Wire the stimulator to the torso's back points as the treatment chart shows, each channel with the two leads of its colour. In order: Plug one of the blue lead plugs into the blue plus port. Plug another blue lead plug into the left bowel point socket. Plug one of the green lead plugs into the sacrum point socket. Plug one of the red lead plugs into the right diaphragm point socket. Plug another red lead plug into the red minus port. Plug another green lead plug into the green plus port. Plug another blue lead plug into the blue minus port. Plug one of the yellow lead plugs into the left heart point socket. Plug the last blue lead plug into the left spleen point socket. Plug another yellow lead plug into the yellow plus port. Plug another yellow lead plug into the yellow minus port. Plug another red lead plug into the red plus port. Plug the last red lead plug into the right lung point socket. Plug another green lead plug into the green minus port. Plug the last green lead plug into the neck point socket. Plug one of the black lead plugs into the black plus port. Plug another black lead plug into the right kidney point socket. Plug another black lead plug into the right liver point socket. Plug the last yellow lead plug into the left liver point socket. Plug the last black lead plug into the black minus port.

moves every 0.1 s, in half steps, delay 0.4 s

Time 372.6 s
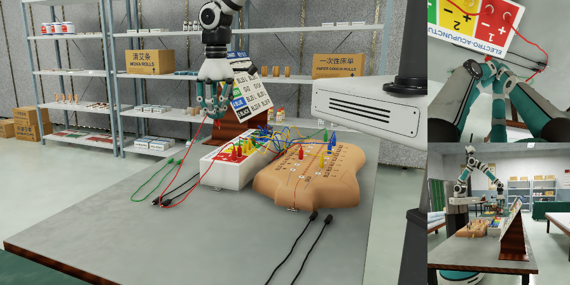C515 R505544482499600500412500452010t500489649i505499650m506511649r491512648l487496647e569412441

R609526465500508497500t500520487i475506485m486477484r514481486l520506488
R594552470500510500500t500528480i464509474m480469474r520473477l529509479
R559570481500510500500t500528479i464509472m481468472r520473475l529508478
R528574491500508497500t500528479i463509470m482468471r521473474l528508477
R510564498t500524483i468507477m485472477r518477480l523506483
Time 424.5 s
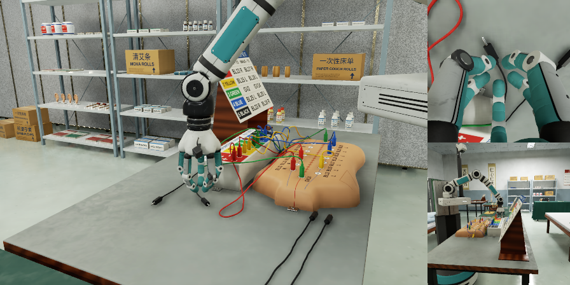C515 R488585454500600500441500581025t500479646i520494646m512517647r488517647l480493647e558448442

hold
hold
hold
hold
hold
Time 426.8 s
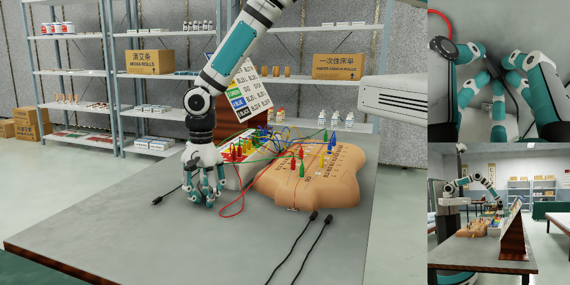C515 R490593453501600498458502591031t500460646i520494646m509512647r491512647l480493647e556454443

Rt500498499
Rt500498500
Rt500499501
hold
hold
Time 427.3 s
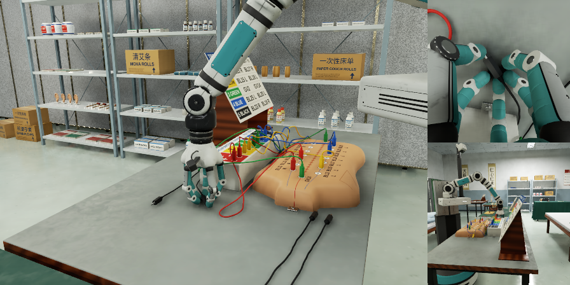C515 R490593453501600498458502591029t500460646i520494646m508511647r492511646l480493647e556454443

R503482500
R503468500
R503476500
hold
R501498498
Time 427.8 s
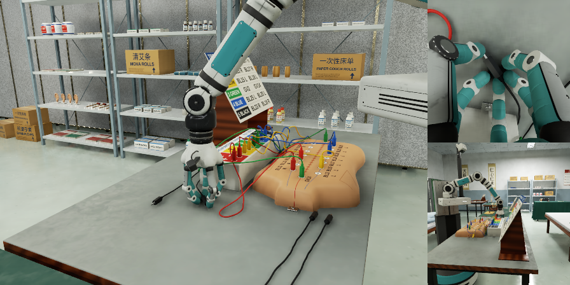C515 R490591453501600498458502591030t500459646i520494646m508511647r492511646l480493647e556453443

hold
hold
hold
Rt500504500i497501500m498497500r502498500l503501500
R503496500t500505500i496502500m497496500r502497500l505502500
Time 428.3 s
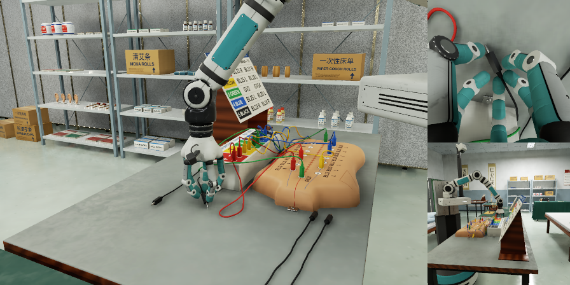C515 R490589453501600498458502591030t500459647i520494646m508511647r492511646l480493647e557451443

Rt500505500i496502500m497496500
R503494500t500505500i495502500m496495499r503496500l505502500
R503492500t500505500i495501500m499500499r504496500l505502500
R503490500t500505500i495501500r503498500l505502500
R501488498t500505500i494502500r501501499l506502500
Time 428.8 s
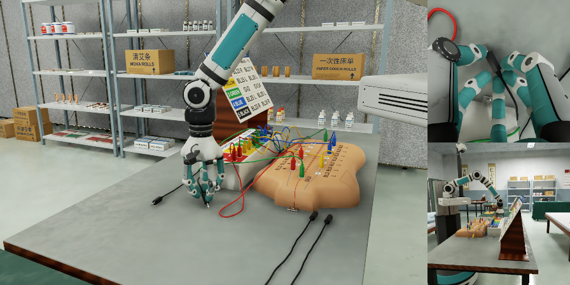C515 R490589453501600498458502591024t500464646i517495647m507509647r492509647l484495647e557451443

R501484498t500505500i499501499l506502499
R501480498t500505500r500500499l502501499
R500474500t500505500
R488462506502500501500t500505500
R471446513503500503500t500505500
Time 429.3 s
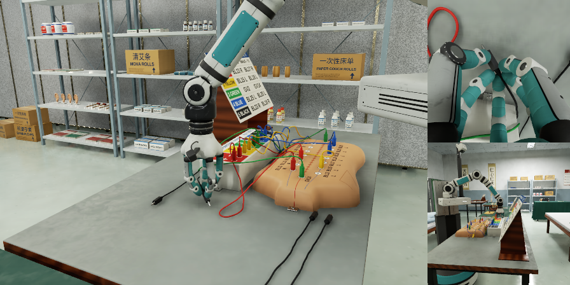C515 R490586453501600498458502591018t500472647i513496648m507509647r493509647l488496648e558449443

R457428522t500505500
R452416533t500505500
R460412555500496500500t500505500
R474418577500490500500t500506500
R494432593500484500500t500505497i492502496m495493496r505493495l510503495
